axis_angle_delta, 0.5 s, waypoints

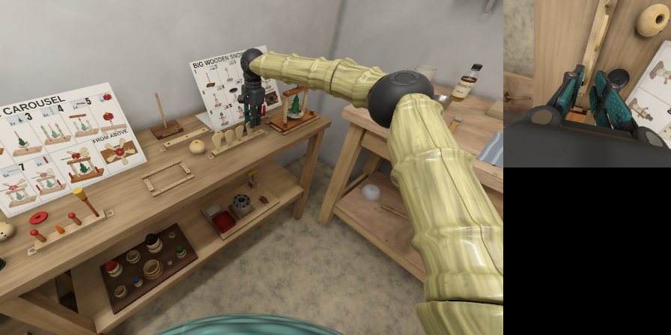R 941 35 906, 1 0 -100, 75 66 0, 21. Base. Head 3 43. Camera 133 4 1392, 73 3 -68, 5 -100 0

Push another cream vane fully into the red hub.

position: 0.0 0.0 0.7; rotation: 0.08 -1.00 -0.05 0.2; gripper: 0.0
base: 0.0 0.0 0.0
